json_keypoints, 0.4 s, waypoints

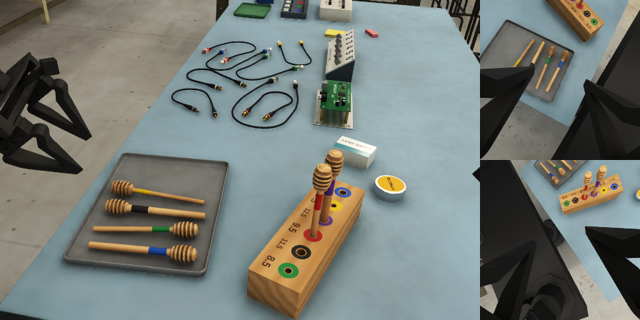R 271 -291 296, 9 53 -84, 96 -28 -7, 66. L 312 131 184, 28 -55 -79, -92 -39 -5, 66. Camera -79 -179 488, 80 22 -56, 29 -96 4
{"right": {"points": [259.5, -354.3, 397.2, 229.4, -279.2, 298.7, 311.8, -302.8, 292.9]}, "left": {"points": [278.6, 197.9, 277.9, 272.1, 114.6, 181.6, 351.1, 148.3, 185.5]}}

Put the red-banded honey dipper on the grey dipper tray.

{"left": {"points": [279.5, 193.7, 277.6, 290.9, 118.0, 182.2, 334.3, 136.5, 184.3]}}
